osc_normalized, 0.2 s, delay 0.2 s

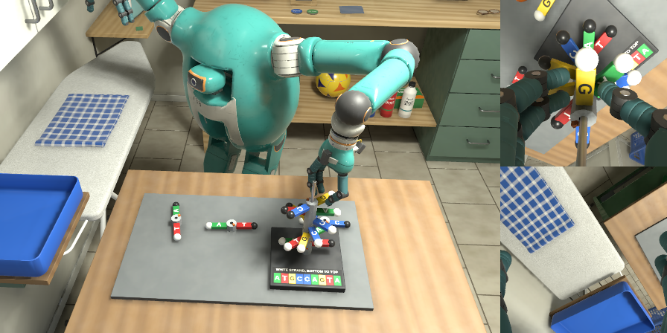R 313 -201 459, 0 0 -100, 0 100 0, 126, tips 0 -75 146, 12 74 147, -12 74 147. L 385 528 209, 13 -10 -99, 40 91 -4, 24, tips 0 21 146, 12 -20 147, -12 -20 147. Base. Camera 1139 822 949, -64 -43 -64, -56 83 0

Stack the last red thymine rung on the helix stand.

[0.000, 0.000, 0.000, 0.000, 0.000, 0.000, -1.00, 0.000, 0.000, 0.000, 0.000, 0.000, 0.000, 0.000, 0.000, 0.000, 0.008, -0.028, 0.222, 0.010, -0.012, -0.113, 0.61, 0.000, 0.000, 0.000, 0.000, 0.000, 0.000, 0.000, 0.000, 0.000, 0.000, 0.000, 0.000]
